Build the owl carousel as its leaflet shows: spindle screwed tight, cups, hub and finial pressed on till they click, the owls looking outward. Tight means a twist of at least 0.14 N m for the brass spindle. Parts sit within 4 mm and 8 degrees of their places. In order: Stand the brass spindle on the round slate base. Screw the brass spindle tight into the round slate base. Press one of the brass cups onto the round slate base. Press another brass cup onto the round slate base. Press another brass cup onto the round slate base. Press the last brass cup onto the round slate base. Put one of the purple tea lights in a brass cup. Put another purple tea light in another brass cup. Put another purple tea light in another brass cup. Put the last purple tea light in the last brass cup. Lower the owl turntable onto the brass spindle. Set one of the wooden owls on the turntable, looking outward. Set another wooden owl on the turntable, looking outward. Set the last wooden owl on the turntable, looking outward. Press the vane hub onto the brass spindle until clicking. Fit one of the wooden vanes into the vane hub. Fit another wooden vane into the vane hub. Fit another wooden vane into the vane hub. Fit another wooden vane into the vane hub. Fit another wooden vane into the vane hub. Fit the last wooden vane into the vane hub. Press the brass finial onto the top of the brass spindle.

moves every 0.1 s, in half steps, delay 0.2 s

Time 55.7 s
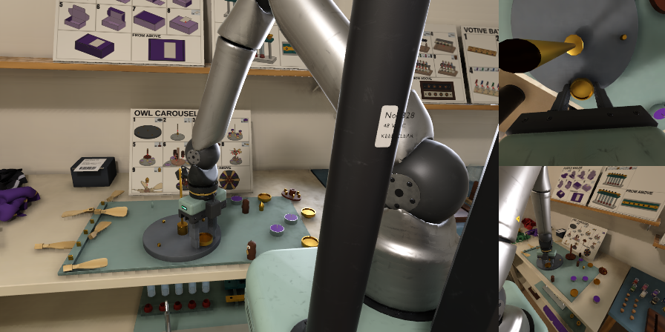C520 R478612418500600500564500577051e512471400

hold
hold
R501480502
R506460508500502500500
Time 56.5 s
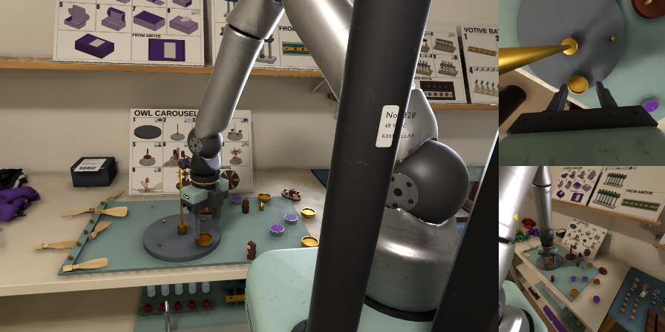C520 R480605421500600500566500575054e517467399

R551496585500520500500
R551500585500522500500
R551500585500522500500
R551500585500522500500
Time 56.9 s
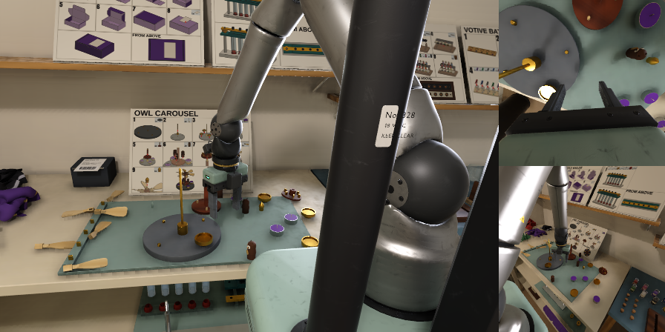C520 R491602439500600500576500565064e527467406

R551500585500522500500
R551500585502522499500
R551502585502520499500
R550504583500518500500
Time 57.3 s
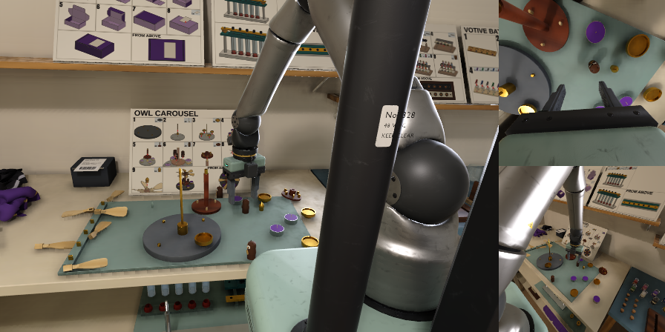C520 R503602458500600500586501551064e534471413

R550508583500518500500
R546512578500516500500
R534520555500510500500
R520526531502506499500
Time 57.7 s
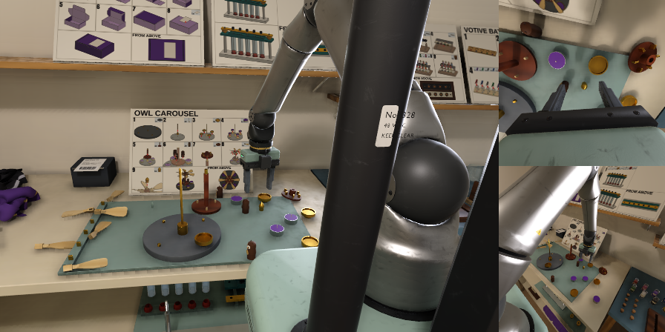C520 R514603476500600500592500538064e540477421

R508518514
hold
hold
hold
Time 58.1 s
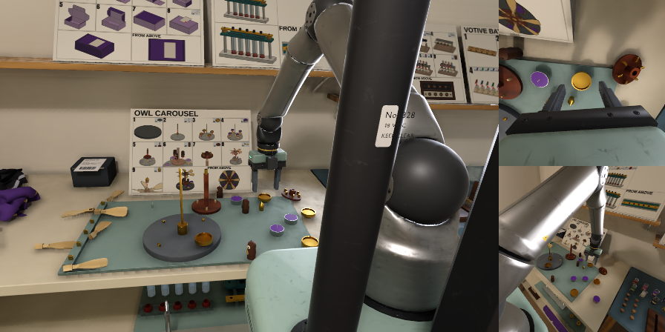C520 R519607485500600500594500533064e542483426

R497518499
R497534499
R497540499
R500536500
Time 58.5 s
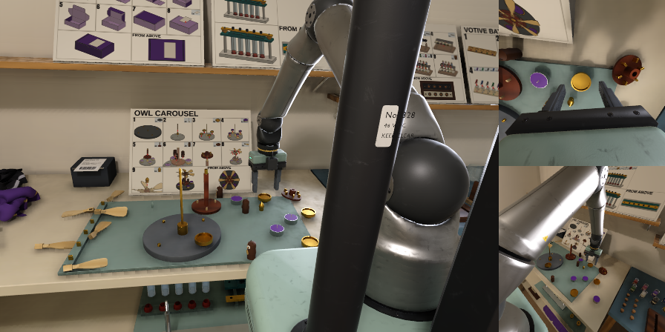C520 R519609485500600500594500533064e542484427

R500522500
hold
hold
hold
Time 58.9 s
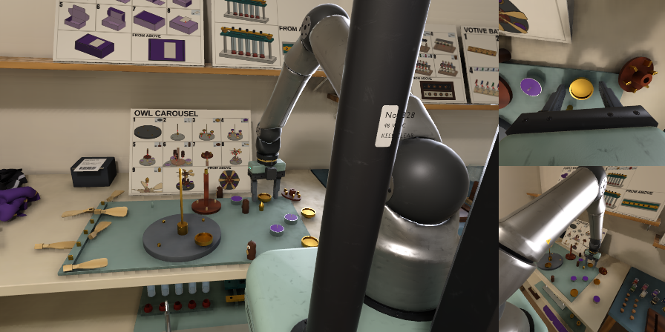C520 R519616485500600500594500533064e541489430

R500500500500500500473
hold
hold
hold
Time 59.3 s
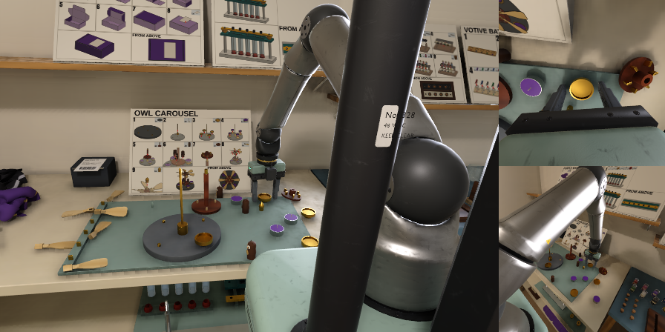C520 R519616485500600500594500533046e541489430

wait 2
R500476500
R500458500
R499468498
R500490500
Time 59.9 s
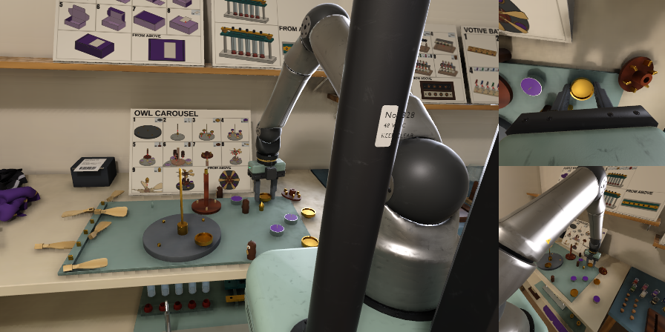C520 R519614485500600500594500533043e541487429

hold
hold
R486488488
R472476475500502500500
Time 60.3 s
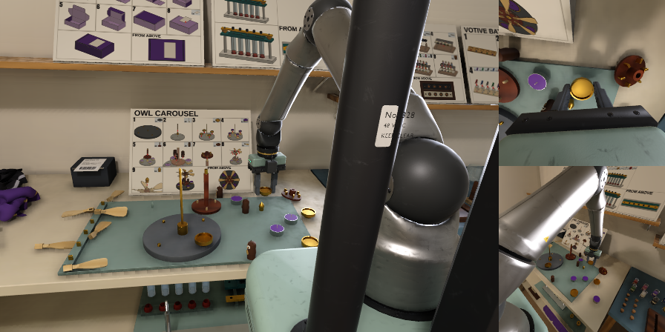C520 R519610485500600500594500533043e541485427

R453470457500504500500
R439474443498504501500
R430480437500506500500e466472467
R426488434500506500500e460478467
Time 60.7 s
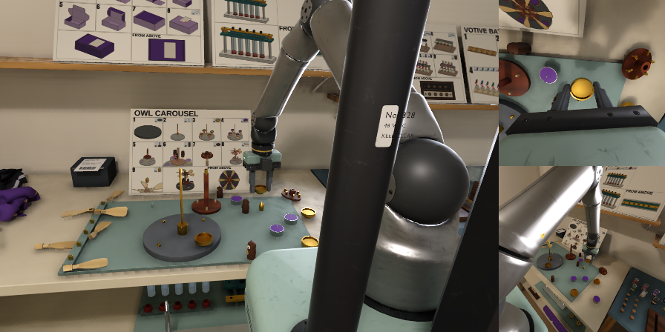C520 R513606479500600500595500532043e538480423

R426494434500506500500e454484468
R426498434500506500500
R427502431498506501500
R428504433498506501500
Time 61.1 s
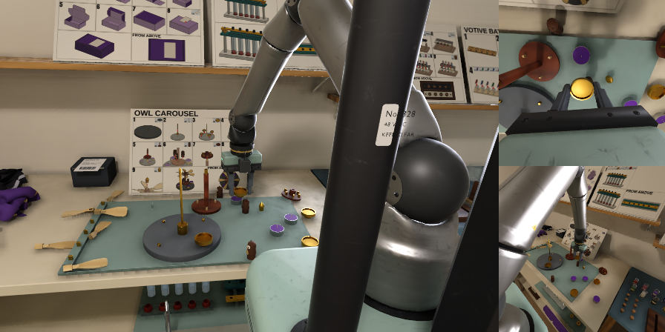C520 R497603465500600501596500527043e529475416

R427506435500506500500
R433514439500506500500
R454526459
R478530479
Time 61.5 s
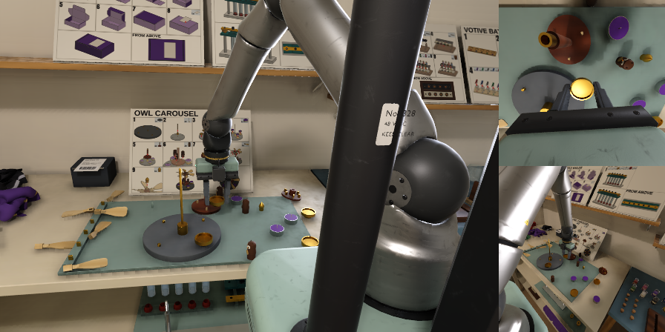C520 R481604450500600500597500523043e518474408

R492520492
hold
R500500500
hold
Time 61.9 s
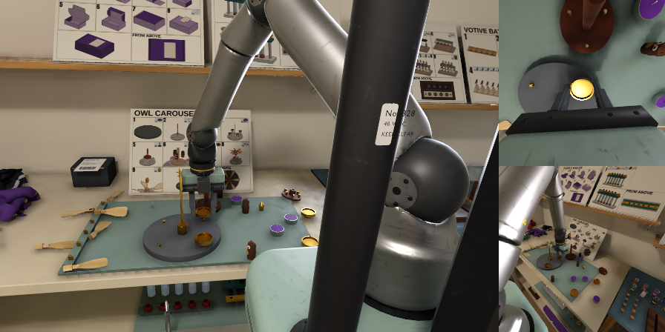C520 R474609444500600500598500521043e512477407

R500502500
R500508500
R500516500
R500520500
R500520500
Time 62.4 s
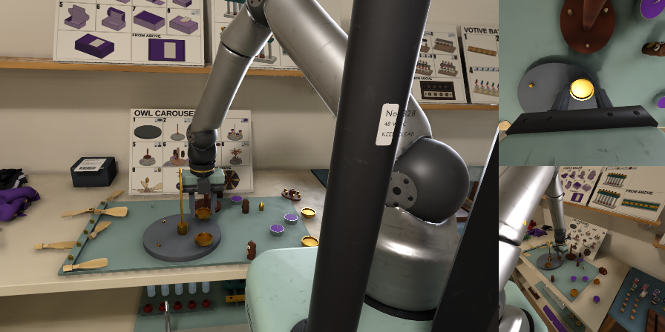C520 R474610444500600500598500521043e512477407

hold
R500512500
hold
hold
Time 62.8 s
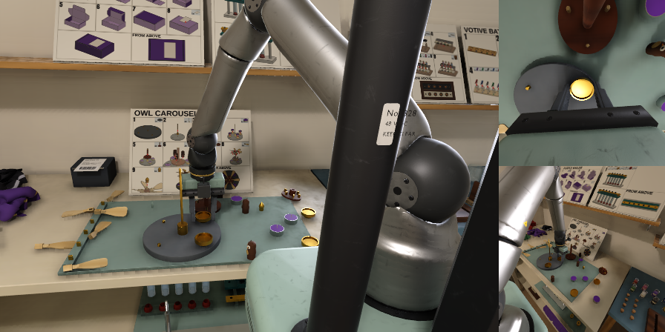C520 R474612444500600500598500521043e511479408

R500504500
R500498500
hold
R500496500
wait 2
R500498500500500500514
R500498500500500500510
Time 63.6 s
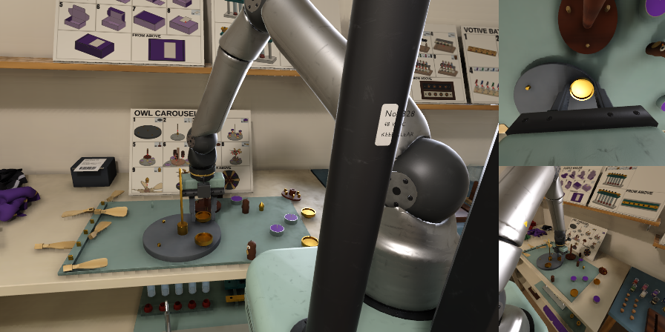C520 R474612444500600500598500521043e511479408

hold
hold
R500500500
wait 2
R503480501
R512460503
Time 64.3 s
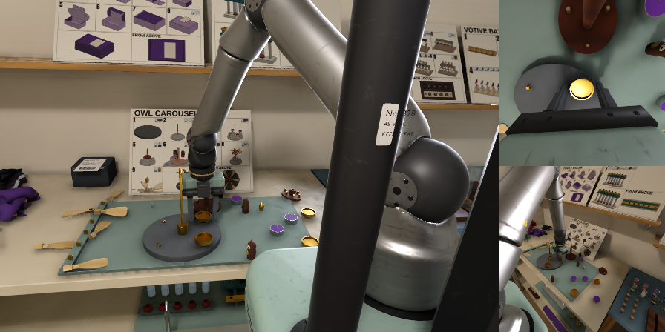C520 R474612444500600500598500521053e511479408

R544462512
R577474522500498500510
R592486528500496500500
R596492527500496500500
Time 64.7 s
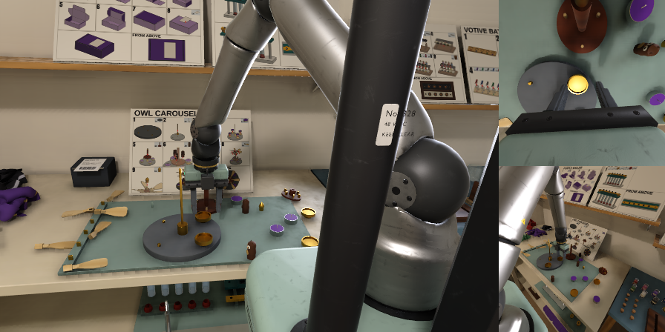C520 R479605445500600500598500521053e516474407

R596498527499496498500
R599500528499494498500
R597500528500494500500
R597500528500496500500
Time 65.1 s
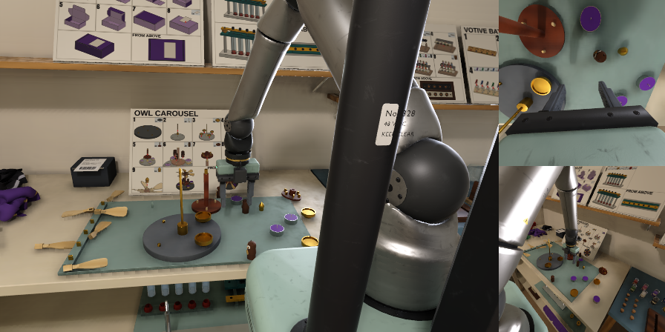C520 R500603451500600500597500524063e529470410

R596500527500496500500
R596500527500494500500
R599500528500494500500
R597502528500496500500
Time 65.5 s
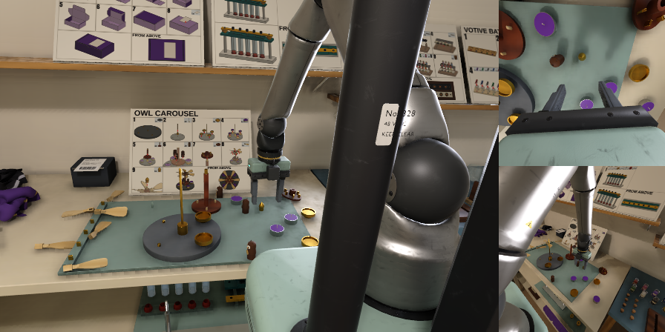C520 R521603457500600500596500528063e542468414

R596508527499496498500
R589512525
R564522518500498500500
R537526510
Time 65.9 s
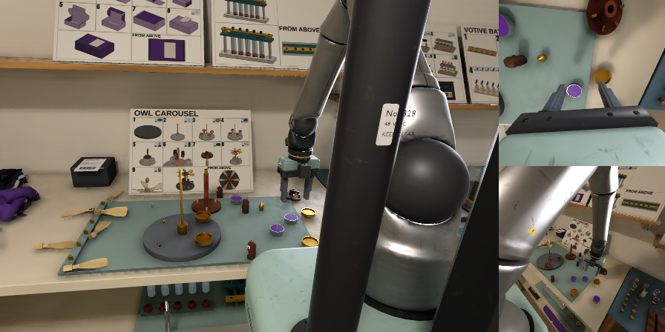C520 R543604463500600500595500532063e556469417

R515518505
hold
hold
hold
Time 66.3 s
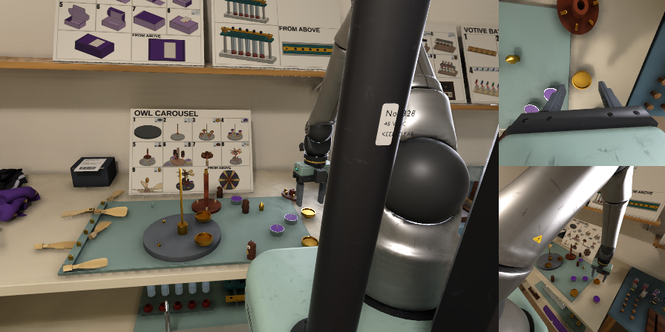C520 R552608466500600500594501533063e562472420

R500518500
R498534501
R498540501
R500536500
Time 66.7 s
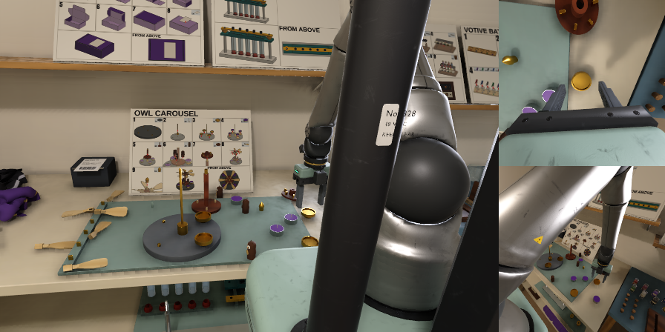C520 R552611466500600500594500533063e562473421

R500522500
hold
hold
hold
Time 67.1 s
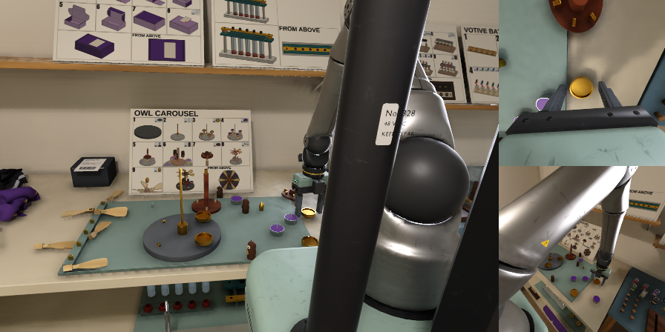C520 R552617466500600500594500533063e561478425

R500500500500500500474
hold
hold
hold
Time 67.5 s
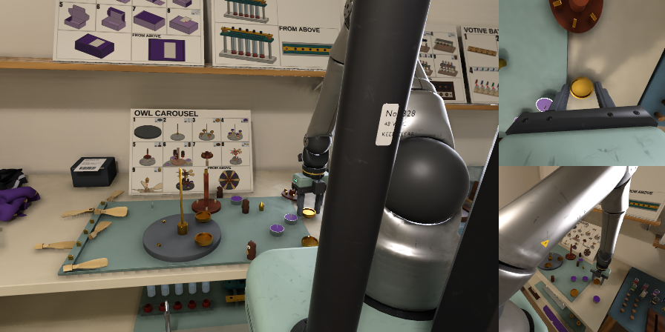C520 R552617466500600500594500533043e561478425

hold
hold
R500476500
R500458500
R499468498
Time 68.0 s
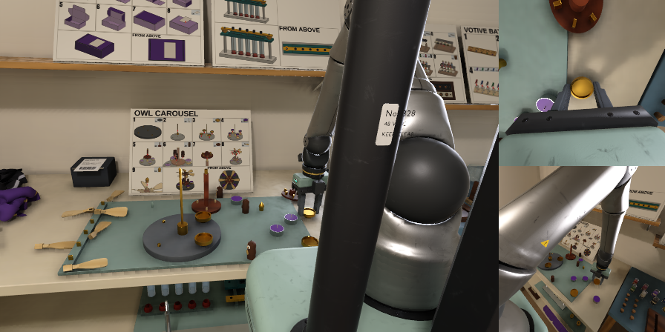C520 R552617466500600500594500533043e561478425

R500490500
hold
hold
R483482496
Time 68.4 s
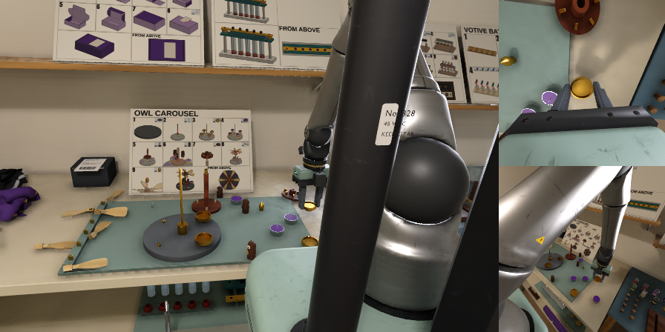C520 R552611466500600500594500533043e561474422

R464462492
R440452486
R420452482
R406460479500498500500
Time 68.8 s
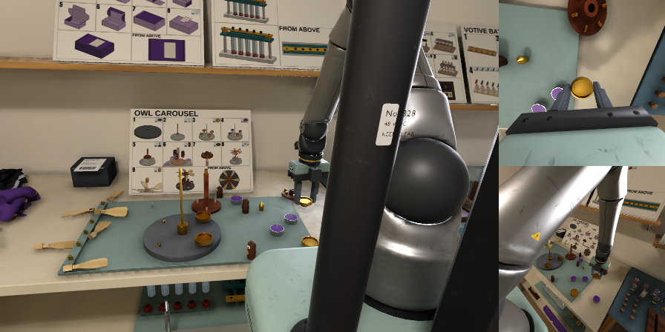C520 R547606465500600500594500533043e559471419

R399470478
R397484477
R395492477
R395496477500498500500
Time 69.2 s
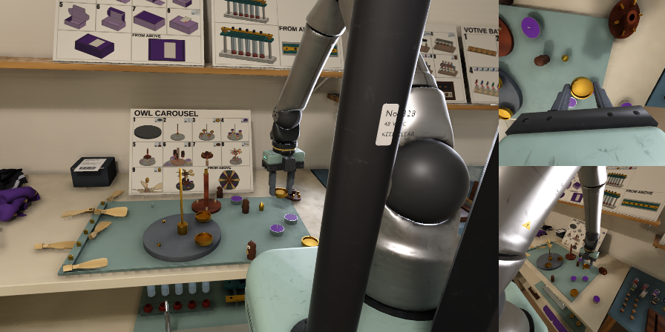C520 R526598460500600500594500534043e548466412

R395498477
R395500477
R397502477
R397500477e451518493
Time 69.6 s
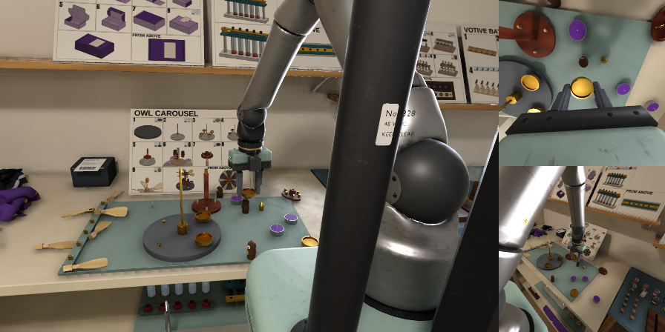C520 R502597455500600500594500534043e535467409

R395500477501498502500
R394500476
R396500475
R397500472
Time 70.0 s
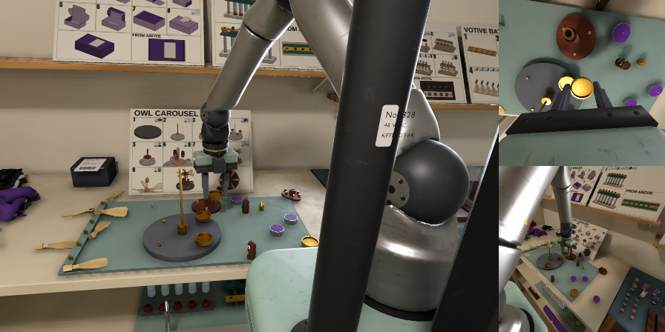C520 R479597450500600500594500535043e523471407

R399502471498498501500
R406518468
R421536468
R454546478
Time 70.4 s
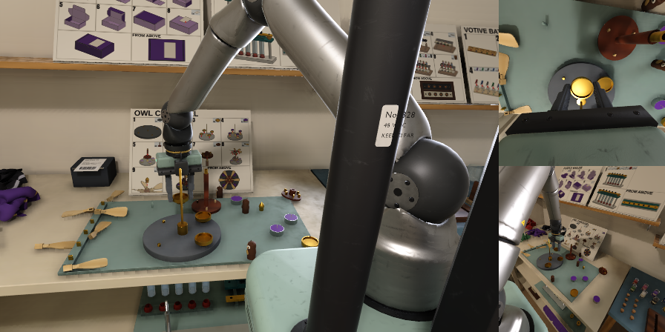C520 R456598444500600499593501536043e511476405

R483548492
R499532498
R500510500
hold
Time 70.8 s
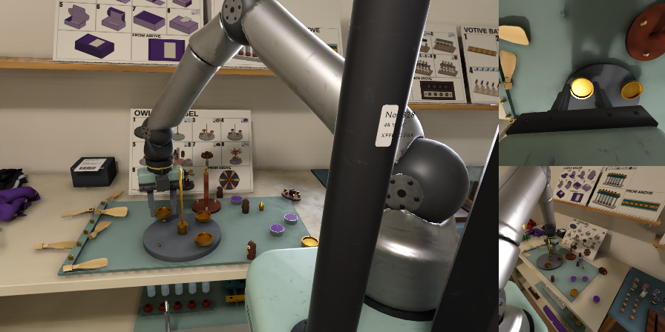C520 R448608440500600499593501536043e502485404

hold
R500508500
R500516500
R500520500
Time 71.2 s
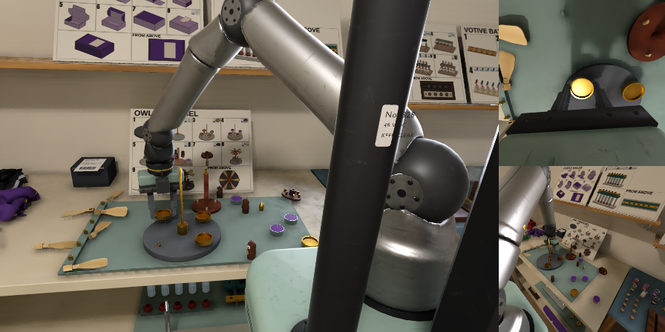C520 R448608440499600499593501536043e501485405

R500518500
R500518500
hold
R500510500
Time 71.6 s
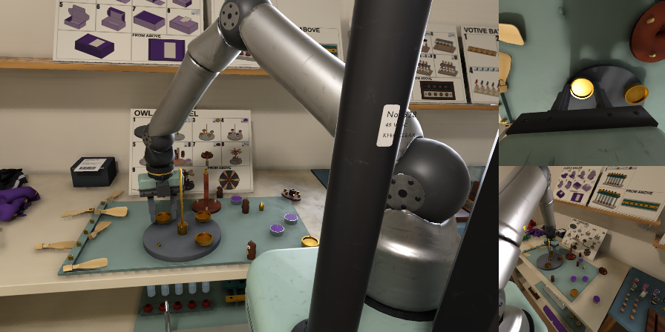C520 R448611440499600500593501536043e500487405

hold
hold
R500504500
R500498500
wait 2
R500498500502500499514
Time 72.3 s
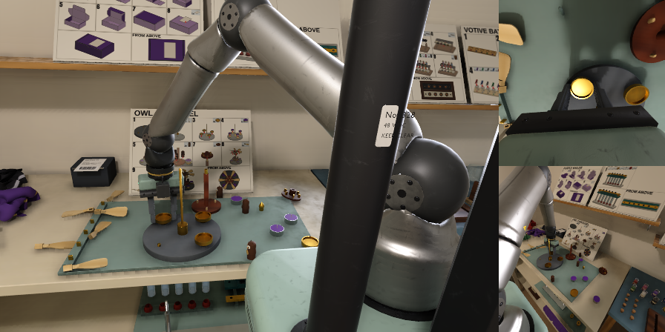C520 R448611440499600499593501536043e501487405

R500498500502500499511
R500498500
hold
hold
hold
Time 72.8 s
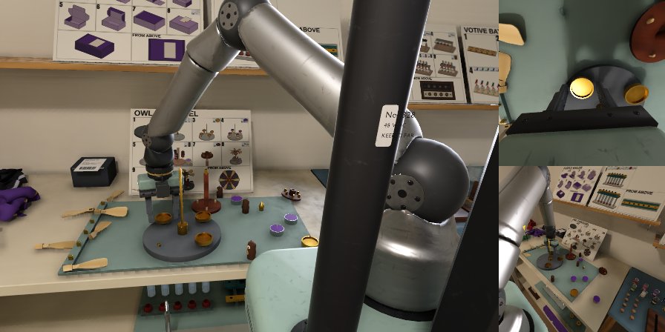C520 R448611440500600500593500536054e500487405

R502476499
R509454501
R536444508
R566448517498500501510
R588464523
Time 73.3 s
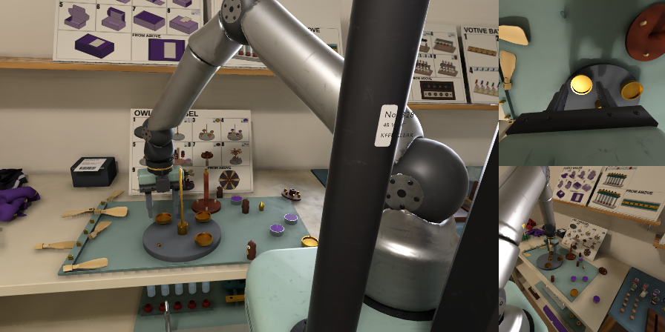C520 R448605440499600500593500536054e502483404

R597484524499502498500
R600494520
R604498514
R605500506
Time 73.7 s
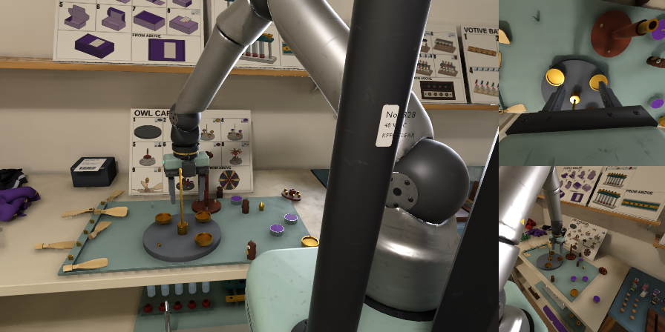C520 R466598445499600500594501535064e514474404

R604500495
R602500485500502500500
R601500477
R598500469
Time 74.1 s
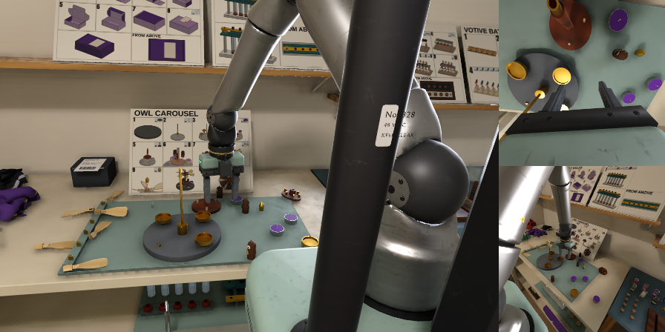C520 R489597446500600500594500535064e526467405

R597500463
R596500459
R595500457499502498500
R594504456
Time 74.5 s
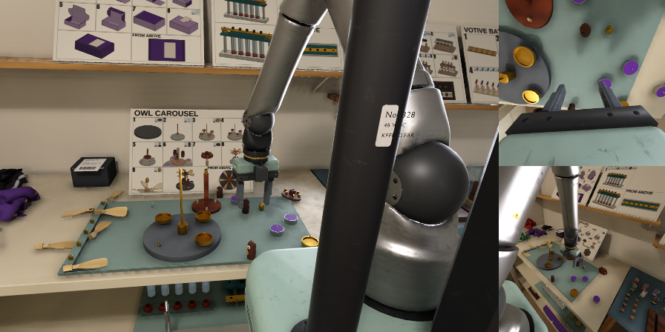C520 R511597439499600500594501534064e538460402

R594508456
R592518456
R583528460
R556540474500502500500
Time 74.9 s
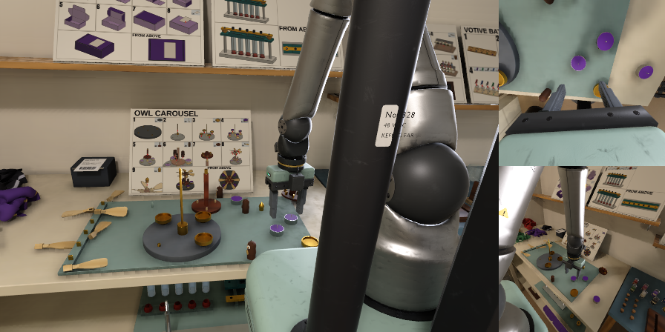C520 R532598429500600500594500534064e548456398

R529542486
R511526495
R502508499
hold
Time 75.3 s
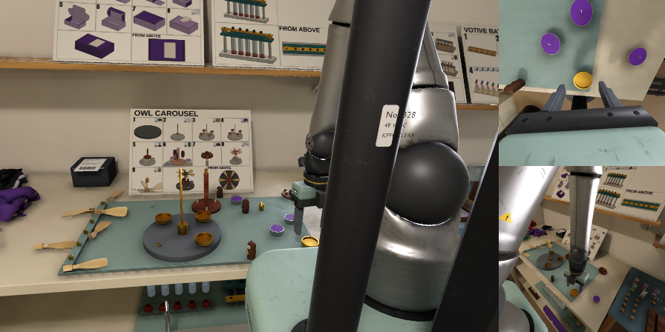C520 R545606423499600500594501533064e552459404

hold
hold
R501516502
R502534504
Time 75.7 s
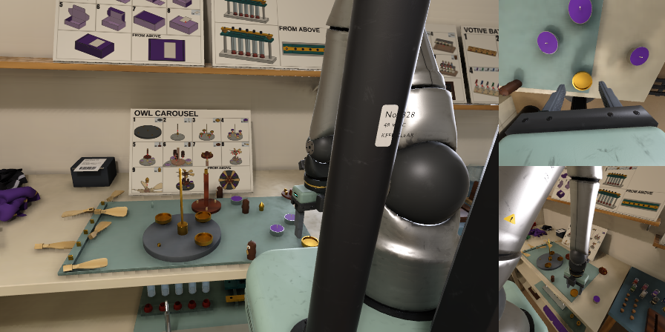C520 R545607423500600500594500533064e551460405

R501542502
R500536500
R500520500
R500506500
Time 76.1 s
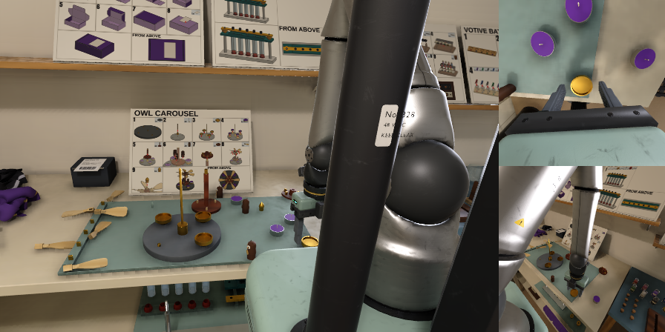C520 R546613423500600500594500533064e549465411

hold
hold
R500500500500500500474
hold
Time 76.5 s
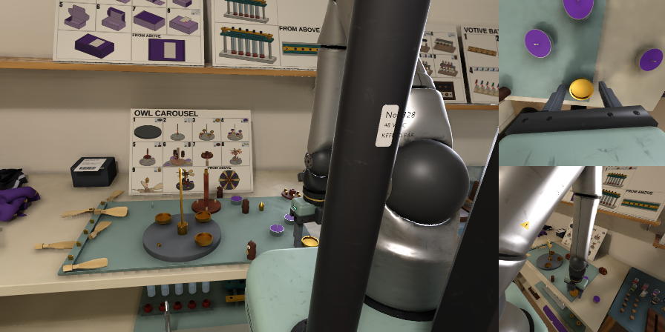C520 R546616423500600500594500533064e548467414

hold
hold
R500500500500500500494
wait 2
R500476500
R500458500
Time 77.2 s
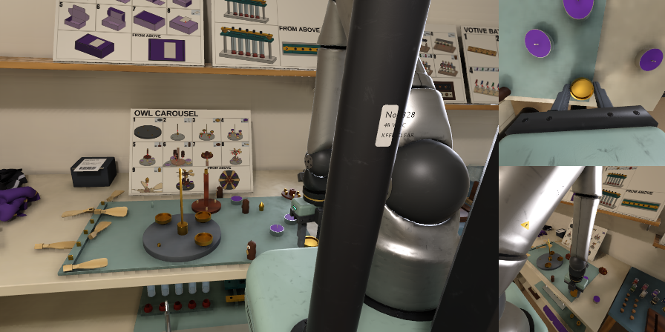C520 R546616423500600500594500533043e548467414

R499468498
hold
hold
hold
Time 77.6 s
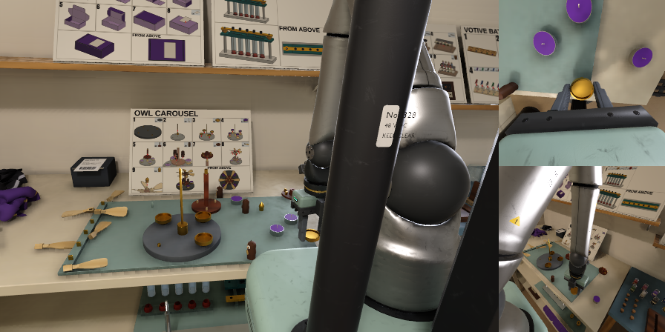C520 R546610423500600500594500533043e550462408

R484482498
R464466496
R437458490
R417458488500502500500
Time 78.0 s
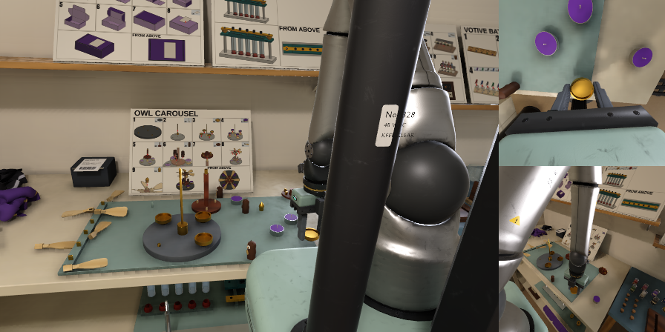C520 R544608423500600500594500533043e550461406

R404466484
R400478484500502500500
R398490485500504500500
R393494485
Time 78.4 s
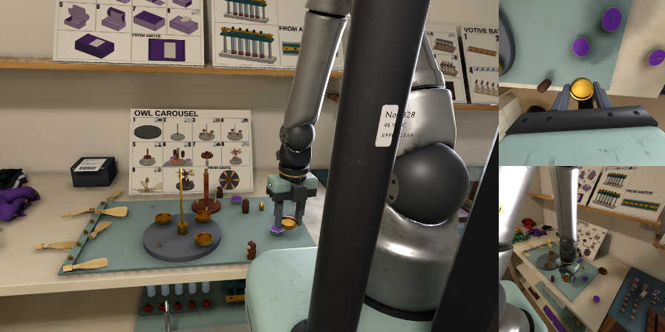C520 R527600421500600500595500532043e541455395

R395498484
R395500484498502501500e451514493
R395500484499504503500
R396500486501504502500
